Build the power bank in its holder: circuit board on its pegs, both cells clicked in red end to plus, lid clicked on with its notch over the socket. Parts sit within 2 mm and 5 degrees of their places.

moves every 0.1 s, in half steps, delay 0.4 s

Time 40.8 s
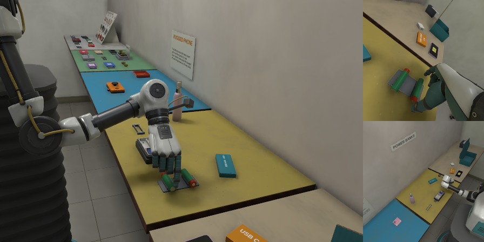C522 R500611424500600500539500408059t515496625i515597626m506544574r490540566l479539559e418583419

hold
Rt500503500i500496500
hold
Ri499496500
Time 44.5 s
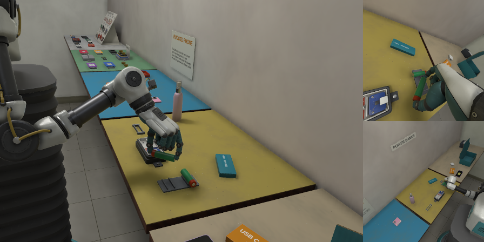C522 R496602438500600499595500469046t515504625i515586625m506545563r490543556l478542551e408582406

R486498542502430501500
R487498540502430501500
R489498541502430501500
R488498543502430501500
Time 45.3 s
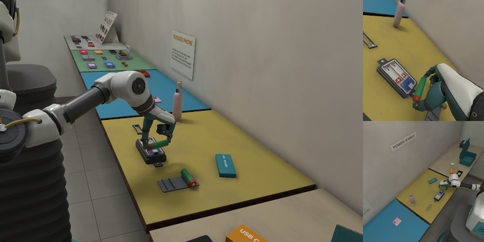C522 R490602455500600500576500565046t515504625i515586625m506545563r490543556l478542551e413569388

R487496540500430500500
R488498543500430500500
R489502541500432500500
R488506539500436500500
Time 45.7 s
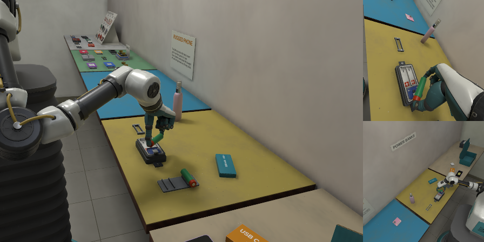C522 R488602463500600500536500593046t515504625i515586625m506545563r490543556l478542551e420570393

R490512529500452500500t499511500
R493516519500468500500
R496512509
hold
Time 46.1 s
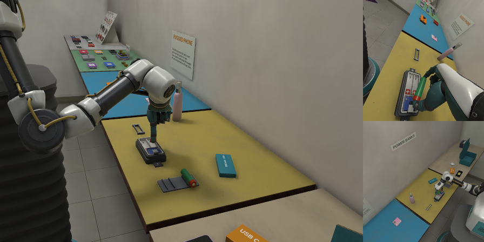C522 R486602472500600500488500599046t515504625i515586625m506545563r490543556l478542551e427575408

R497498501498500499500
hold
R497496501500500500500
hold
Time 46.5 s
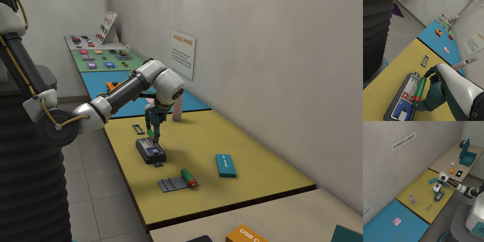C522 R484606476500600501463499593046t514504624i515586625m506545563r490543556l478542551e429578420

hold
R498500499
R499504497
R498510499
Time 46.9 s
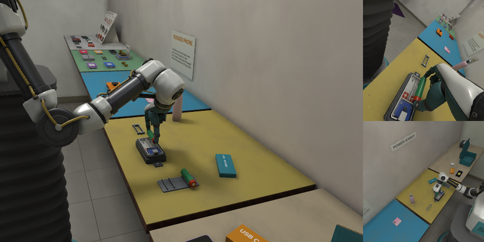C522 R484606476500600500462500593046t514504624i515586625m506545563r490543556l478542551e429578420

R497512501t501511500
R497512501
R497512501
hold
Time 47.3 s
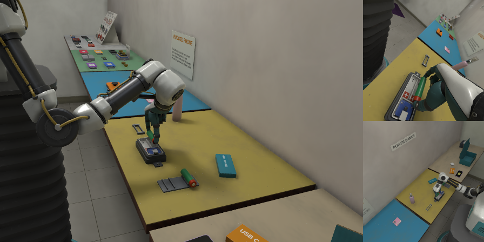C522 R484606476500600500463500593046t514504624i515586625m506545563r490543556l478542551e429578420

R497502501
hold
hold
Rt501506500i501494500
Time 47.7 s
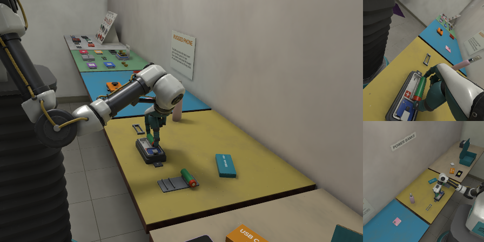C522 R484609475500600500463500593046t514504624i515586625m506545563r490543556l478542551e428579420

Rt500499500i500499500
Rt500498500i500502500
Rt500496500i500504500
Rt500495500i500508500m500499503r500499502l500499501
Rt500497500m500499507r500497503l500500503
Rt501500500i500504500m500498507r500498506l500499504
Rm500499507r500499504
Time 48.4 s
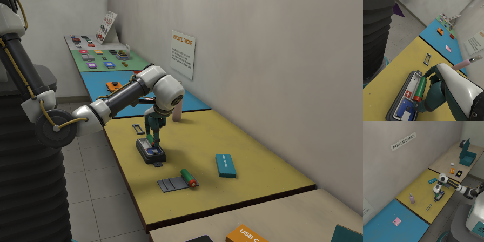C522 R484610475500600500463500593049t514502624i515587625m506545563r490543556l478542551e427579420

R499486502m500500505r500500503l501498504
R499466502r500500502
R500460500r500500502l501499503
R500476500m500500501r500500502
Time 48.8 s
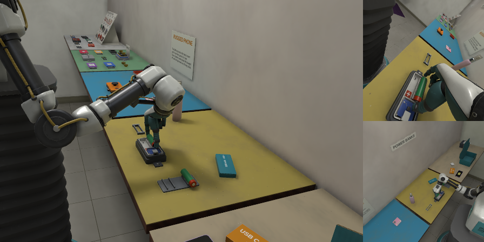C522 R484610475500600500463500593055t515499624i515594625m506543570r490540560l478541555e427579420

Rr500500502l500500502
R499498502r500500502
Rt500507500i500494500
Rt500513500i500488500
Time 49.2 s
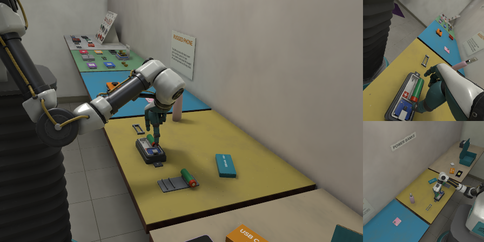C522 R484605475500600500463500593055t515499624i515595625m506543574r490540563l479539558e429578419

Rt499513500i500489500
Rt499512500i500489500
Rt500501500i500499500
Rt501505500i501494500m500500499r500501499l501500499
Rt500502500i500495500m500501500r500500501l501500500
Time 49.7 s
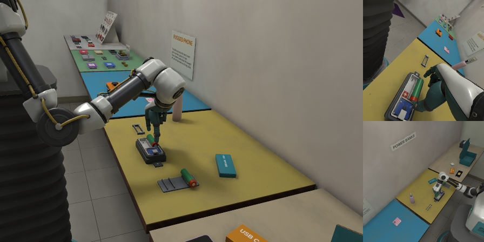C522 R485605475500600500463500593045t515505624i515588626m506543574r490540566l478539560e429577419

Rt500503500i500495500m500501500r500500501
Rt500499500i500499500m500500501
Rt500505499i500495499m500500499r500500499l500500499
Rt500503500i500499500m500499500r500501500l500500499
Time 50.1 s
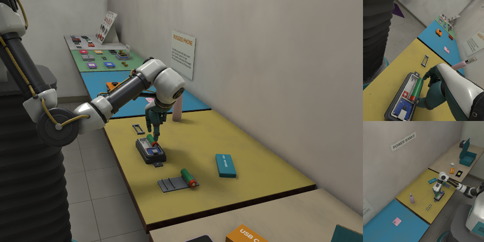C522 R485605475500600500463500593033t515514624i515580626m506543574r490540565l478539560e429577419

Rt500504500i500495500
Rt500500501i500501500m500500501r500500501l500500501
R499506502t500499500
R499516502t500499500
R497520501
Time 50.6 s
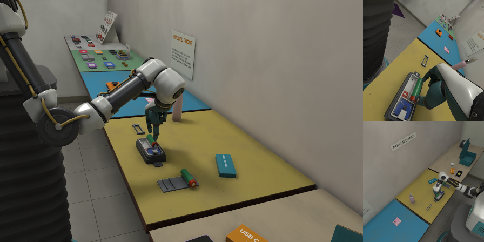C522 R485605475500600500463500593024t515519624i515573625m506544574r490540566l479539559e429577419

R497518501
R497520501
R497526501
R498528499i499502501
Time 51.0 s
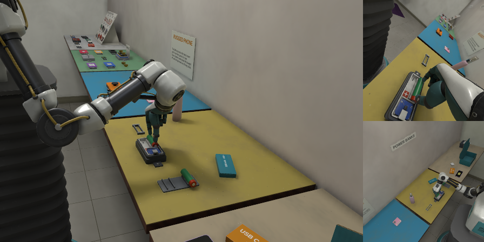C522 R485607475500600500463500593025t515519624i515574625m506544575r490540567l479539560e429578420

hold
Rt500504500i500499501r500500499l500500499
Rt501509499i501494499m500500497r500500497l500500498
Rt501512499i501492499l501500497
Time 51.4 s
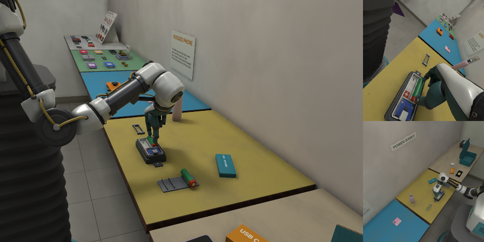C522 R484608476501600500462500593025t515518624i515573625m506544575r490540567l479539560e428578420

R501516498t500510499m500500497r500500497
R500496500t500511499m500500497r500500497l501501497
R511478483t500507500i500495500r500500498l500500499
R527462458t500490502i499511502m500500501r500500501l500500501
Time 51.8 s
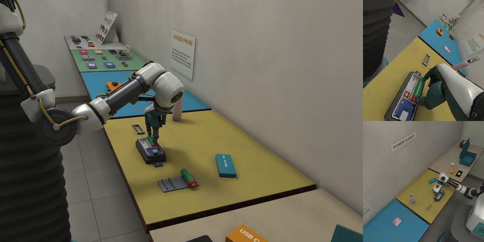C522 R484608476501600501462500593025t516518624i516573625m506544573r490540565l478539559e428578420

R544464433t500474502i499526502m500499503
R553478419500498500500t499472500i499527500m500499504r500500502l500500503
R556490414i500518499m500500503r500500502l500500502
R556494414t500492499m500501502r500500502
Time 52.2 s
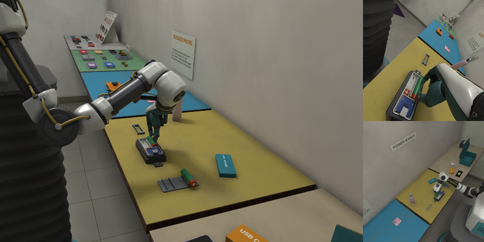C522 R486605473500600500463500593014t516526624i516567625m506544569r490540562l479540556e429577418

R556498414l500500501
R558498415
R554504417
R551510423
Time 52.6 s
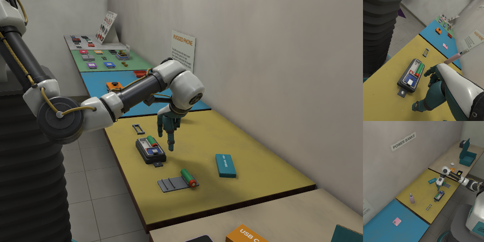C522 R498602456500600500462500592056t515498625i515596626m506543574r490540565l479539559e437567407

R538520441
R522526464
R508522484498498499500
R500510496
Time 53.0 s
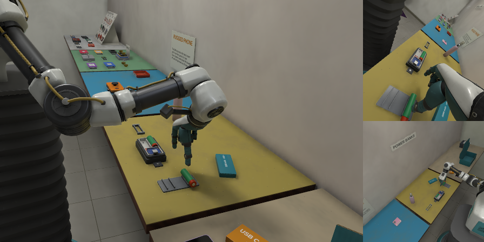C522 R510603438499600500462499592059t515497625i515597626m506544574r490540566l478539560e444559403

hold
hold
R497496501
hold
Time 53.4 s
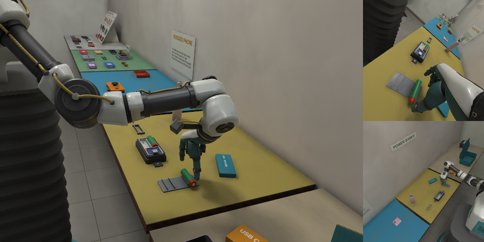C522 R514608431499600500461500592059t515497625i515597626m506544575r490540566l478539560e448556407

R497502501
R497510501
R497518501
R496520503501502498500
R496518503
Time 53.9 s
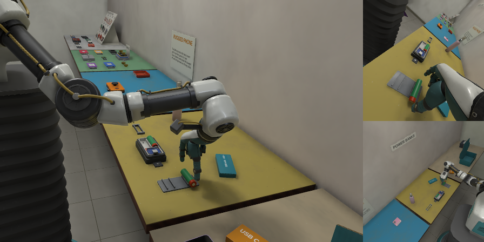C522 R515608431500600500461500592059t515497625i515597626m506544575r490540566l478539560e448556408

R496514500
R497506501
R497500501
hold
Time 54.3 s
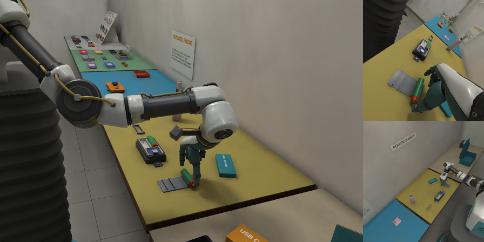C522 R515613431500600500462500592059t515497625i515597626m506544575r490540566l478539560e448557409

Rt500504500i500496500
hold
Ri500496500
Rt500503500i500496500
Rt500503500
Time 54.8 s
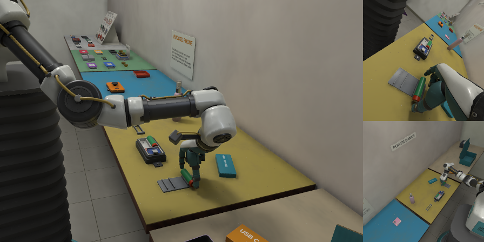C522 R515614431500600500462500592055t515499625i515595626m506544575r490540566l478539560e448558410

Rt500503500i500496500
Rt500503500i500496500
Rt500503500
Rt500499500i500501500
Rt500503500i500497500m500500499
Rt500508500i500492500m500500497r500500498l500500498
Rt500511500i501488500r500500497l501500497
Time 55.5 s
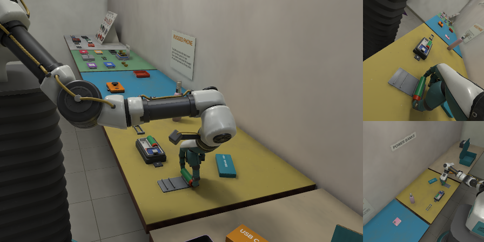C522 R515614431500600500462500592047t515503625i515589626m506544575r490540566l478539560e448558410

Rm500500497
Rt500512500i501488500m500500497r500500497l501501497
Rm500500497r500500497
Rm500500497l500500498
Rt501512500m500500497r500500497l500500498
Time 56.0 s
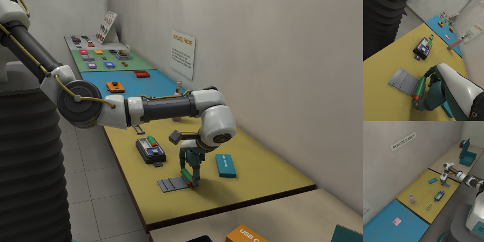C522 R515614431500600500462500592045t515505625i515587626m506544572r490540563l479539557e448558410

hold
Rm500500497r500501497l500501498
hold
R496496500m500500497l500501498
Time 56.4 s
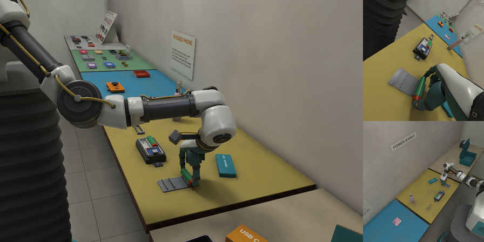C522 R515614431500600500462500592045t515505625i515587626m506544568r491540560l479540555e448558410

R494494499m500501498r499501499
hold
hold
Rr500502499
hold
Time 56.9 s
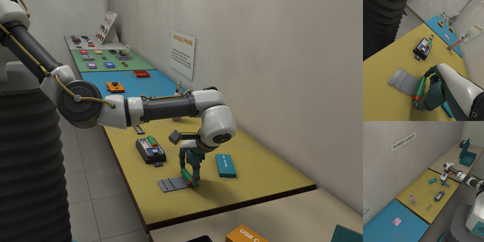C522 R514614431500600500462500592045t515505625i515587626m506544564r491541557l478541552e448558410

R497492501
R496482500
R495470502
R494460504
R484454519
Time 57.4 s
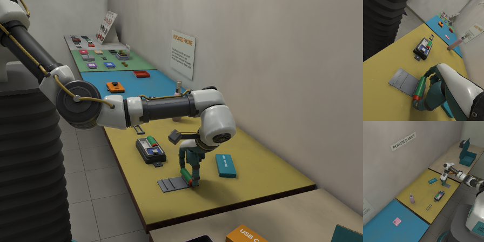C522 R514614431500600500462500592045t515505625i515587626m506545563r490543556l478541551e448558409

R464450542
R442458563
R432474576
R429488581
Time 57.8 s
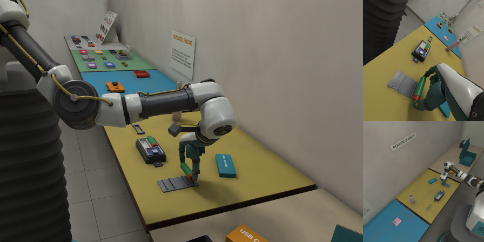C522 R514608431500600500462500592045t515505625i515587626m506545563r490543556l478541551e447557407

R430494584
R431496582
R431498582
R432502578
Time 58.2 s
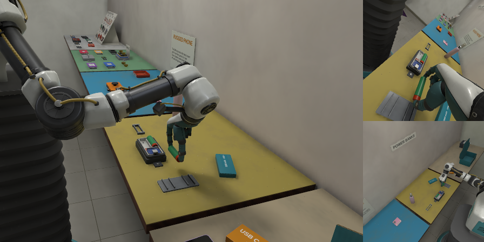C522 R503602444501600500462501592045t515505625i515587626m506545563r490543556l478541551e441559399

R434504575
R447510563
R464514542
R480514523
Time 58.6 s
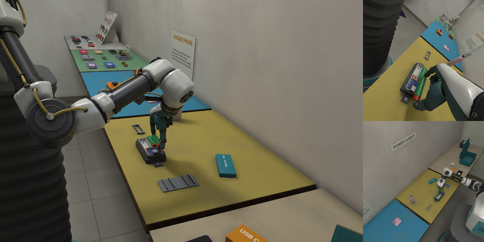C522 R488602461501600500462500592045t515505625i515587626m506545563r490543556l478541551e434567402

hold
R498500504
hold
hold
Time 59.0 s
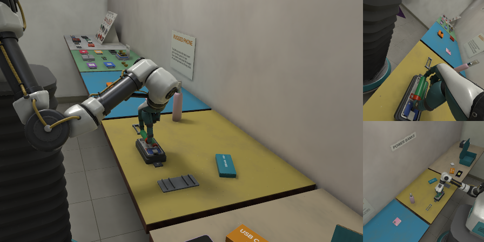C522 R479604472500600500462500592045t515505625i515587626m506545563r490543556l478541551e426576411

hold
hold
R499498502
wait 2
R499498502
hold
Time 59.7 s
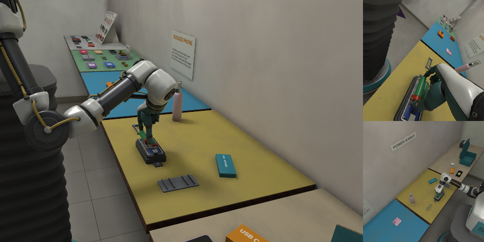C522 R479605473500600500462500592045t515505625i515587626m506545563r490543556l478541551e425578413

hold
R499500502
R500504500
R498510499
R497514501
R497514501
R499512502
R499506502
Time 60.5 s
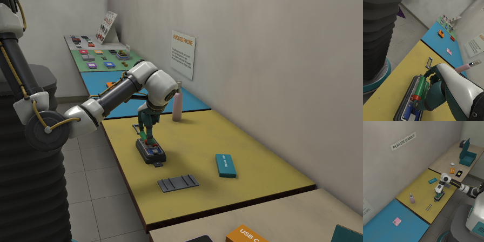C522 R479606473500600500462500592045t515505625i515587626m506545563r490543556l478541551e425578413

Rt502511500i500488500
hold
hold
R497500501t501506500i500494500
